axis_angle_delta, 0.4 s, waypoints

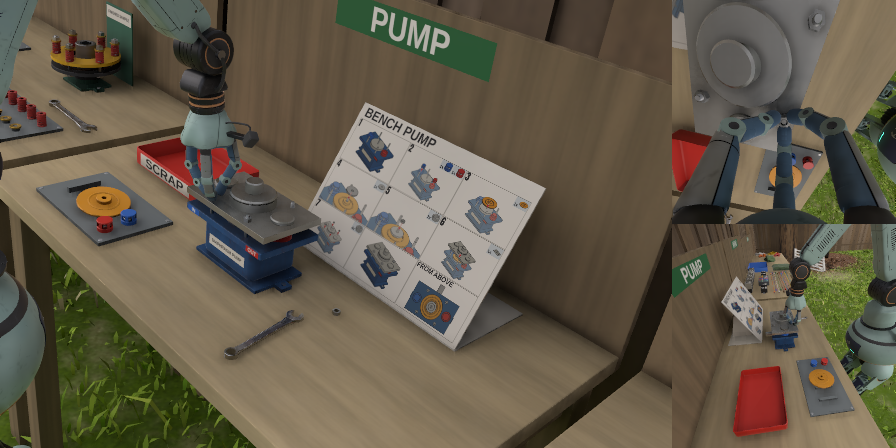R 399 -32 143, 7 -7 -100, -97 24 -9, 9, tips 0 -13 147, 12 5 147, -10 6 146. Base. Camera -324 -1022 758, 64 60 -48, 73 -68 12

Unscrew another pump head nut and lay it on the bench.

position: -0.1 0.1 1.0; rotation: -0.06 0.07 1.00 5.5; gripper: 0.0; thumb: 0.0 0.4 -0.2; index: -0.5 -0.2 -0.2; middle: 0.3 -0.3 -0.2
